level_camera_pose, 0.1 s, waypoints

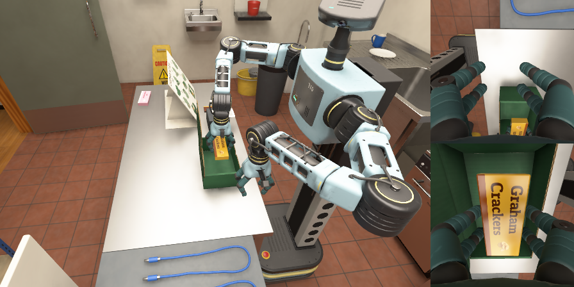R 36 713 789, 0 100 1, 99 0 13, 52, tips 19 -33 131, 19 36 131, -19 35 131, -19 -34 131. L 137 639 510, 0 100 0, -99 0 -13, 46, tips 18 32 131, 19 -31 131, -19 -32 131, -19 31 131. Base. Camera 834, 2 66 75, 100 -2 0
R509678447500600501599500513052t500500500i500500500m500500500r500500500 L534660378500600500401500487046t500500500i500500500m500500500r500500500 B500500500

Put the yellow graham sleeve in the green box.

R509679445500600500599500513038t500509499i500486498m500486498r500513498 L534660378500600500401500485047t500499499 B500501500
